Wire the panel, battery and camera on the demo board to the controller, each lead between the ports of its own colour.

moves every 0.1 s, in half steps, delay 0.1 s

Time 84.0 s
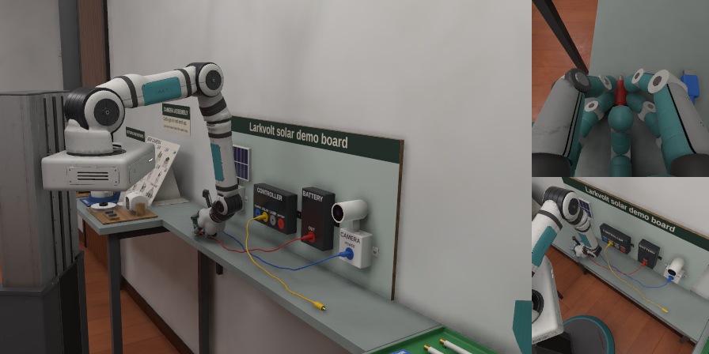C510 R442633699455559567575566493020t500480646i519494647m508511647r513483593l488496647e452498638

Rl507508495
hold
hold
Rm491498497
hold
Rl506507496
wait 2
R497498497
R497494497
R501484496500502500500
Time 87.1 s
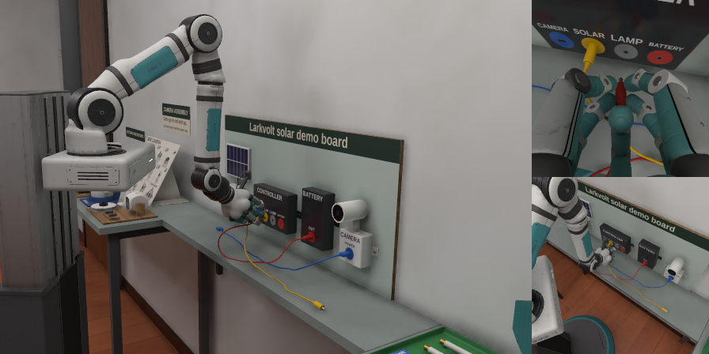C510 R493608651558563552501563423021t500480646i519494647m506514647r513483593l487498647e453467616

R533508483500522500500
R522506496499512498500
R511502501
R504498501
hold
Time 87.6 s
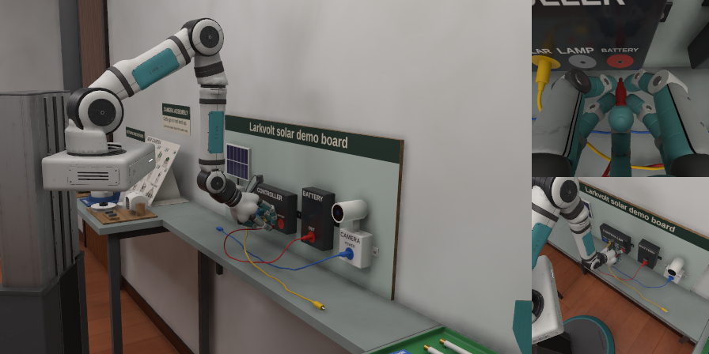C510 R502611647566563540487563423021t500480646i519494647m506514647r513483593l487498647e454469617

hold
hold
Rm493484490l518503489
Rm493483490
Rm492485490
Rm489490492l512509491
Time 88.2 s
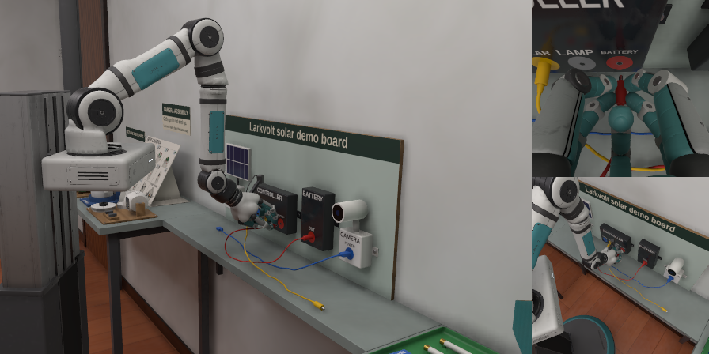C510 R502610647566563540487563423020t500480646i519494647m509509646r513483593l490494646e454469617

Rm488492493l511511492
hold
hold
R498498499
hold
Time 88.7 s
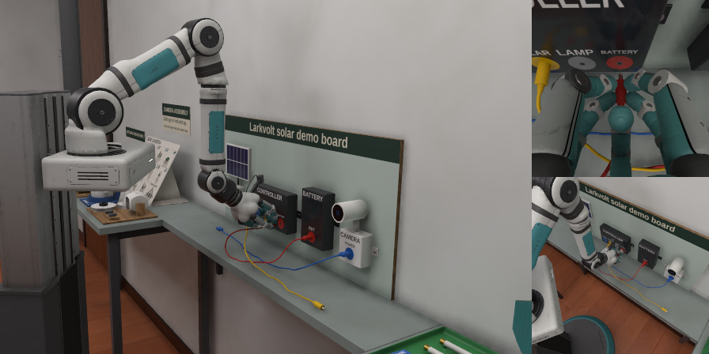C510 R502611647566563540487563423020t500480646i519494647m509510647r513483593l490495646e454469617

hold
R502498499
R505500503
R508500506502502499500
R510498506
R510498506
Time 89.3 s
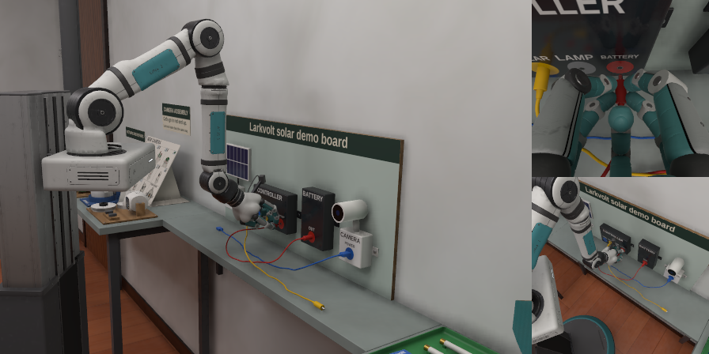C510 R504611648567563540486563424020t500480646i519494647m509510647r513483593l490495646e454470618

R507498504499500498500
R505498503503500495500
R505496505506500492500
R510496506508500490500
R512496507507500488500
